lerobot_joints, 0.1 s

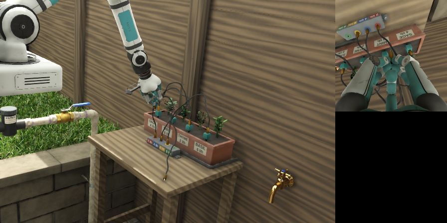R joints -6 45 106 26 -4 -40, 699 65 1003, 54 3 -84, 79 33 51, 14, tips 0 -16 148, 15 -5 148, 6 4 142, 13 -17 93, -5 -5 143. Torso joints 865. Camera -270 -1042 1432, 65 69 -31, 75 -66 10
{"j1.pos": -6.5, "j2.pos": 45.3, "j3.pos": 106.1, "j4.pos": 26.3, "j5.pos": -4.4, "j6.pos": -40.0, "grip.pos": 9, "thumb_x.pos": 0.0, "thumb_y.pos": -16.3, "thumb_z.pos": 148.2, "index_x.pos": 15.2, "index_y.pos": -4.9, "index_z.pos": 147.7, "middle_x.pos": 6.1, "middle_y.pos": 4.0, "middle_z.pos": 142.5, "ring_x.pos": 12.8, "ring_y.pos": -16.6, "ring_z.pos": 93.3, "little_x.pos": -4.5, "little_y.pos": -4.7, "little_z.pos": 142.7, "t1.pos": 864.7}

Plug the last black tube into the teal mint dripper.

{"j1.pos": -5.0, "j2.pos": 48.4, "j3.pos": 103.2, "j4.pos": 15.7, "j5.pos": -9.8, "j6.pos": -37.6, "grip.pos": 10, "thumb_x.pos": 0.0, "thumb_y.pos": -14.0, "thumb_z.pos": 147.1, "index_x.pos": 10.2, "index_y.pos": -3.4, "index_z.pos": 145.2, "middle_x.pos": -7.9, "middle_y.pos": -11.0, "middle_z.pos": 127.5, "ring_x.pos": 12.6, "ring_y.pos": -17.1, "ring_z.pos": 94.0, "little_x.pos": 12.5, "little_y.pos": 3.8, "little_z.pos": 128.3, "t1.pos": 864.7}
